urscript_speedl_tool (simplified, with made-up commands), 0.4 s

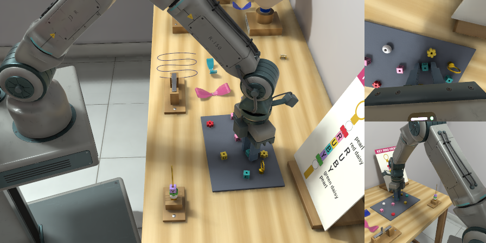R 149 777 677, 0 100 0, 39 0 -92, 25. Camera 798, -2 70 71, 100 2 0

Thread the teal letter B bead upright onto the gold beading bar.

speedl(in_tool([-0.001, 0.001, 0.001, 0.02, 0.01, 0.00]), a=5)
rq_move(255)
